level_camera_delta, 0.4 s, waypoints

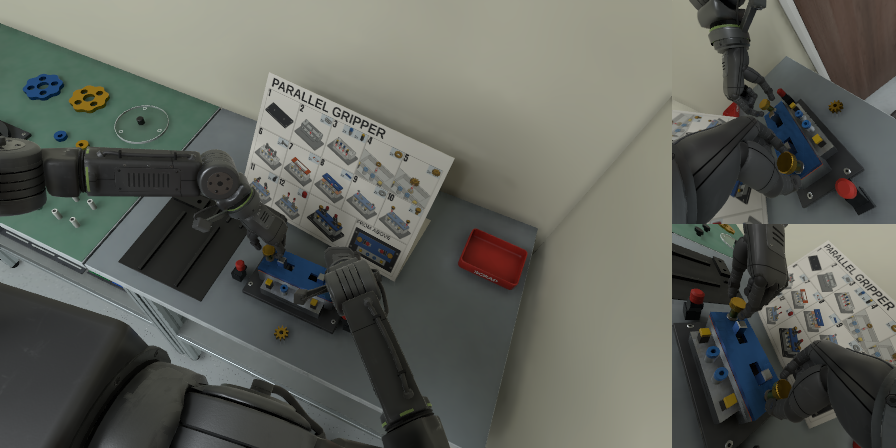R 36 778 377, -1 100 1, -7 -1 100, 17, tips 13 18 105, 13 61 105, 5 36 56, -8 34 50, -18 33 45. L -93 778 436, -6 100 3, -93 -7 36, 17, tips 12 -19 105, 13 -61 106, 5 -37 59, -8 -34 53, -18 -33 48. Base. Camera 876, 5 84 54, 100 -6 0

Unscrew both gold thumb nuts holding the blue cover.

R505498500498567499494t499503499i500493500m500500507r499500505l500500505 L503497500495564494483t501492500i500505499m500500502r500500502l500500502 B500500500
